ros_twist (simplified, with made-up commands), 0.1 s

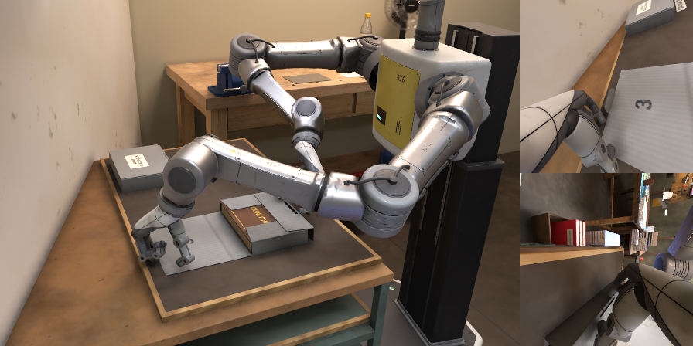R 473 221 49, 70 28 -65, -51 84 -19, 30, tips 14 18 121, 17 81 123, 7 47 76, -11 44 68. L 759 354 23, -16 10 -98, -81 56 19, 27, tips 15 -21 122, 17 -80 123, 7 -47 80, -11 -43 71. Base. Camera 779 1190 605, -21 -88 -42, -97 23 2

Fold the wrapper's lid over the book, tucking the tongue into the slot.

right_twist: {linear: {x: 0.000, y: 0.000, z: 0.000}, angular: {x: 0.00, y: 0.00, z: 0.00}}
right_gripper: {position: 0.027}
right_thumb: {thumb_x: 0.000, thumb_y: 0.000, thumb_z: 0.000}
right_index: {index_x: 0.000, index_y: 0.000, index_z: 0.000}
right_middle: {middle_x: 0.000, middle_y: 0.000, middle_z: 0.000}
right_ring: {ring_x: 0.000, ring_y: 0.000, ring_z: 0.000}
left_twist: {linear: {x: -0.011, y: -0.009, z: 0.012}, angular: {x: -0.05, y: 0.17, z: 0.04}}
left_gripper: {position: 0.027}
left_thumb: {thumb_x: 0.000, thumb_y: 0.000, thumb_z: 0.000}
left_index: {index_x: 0.000, index_y: 0.000, index_z: 0.000}
left_middle: {middle_x: 0.000, middle_y: 0.000, middle_z: 0.000}
left_ring: {ring_x: 0.000, ring_y: 0.000, ring_z: 0.000}
cmd_vel: {linear: {x: 0.000, y: 0.000}, angular: {z: 0.00}}
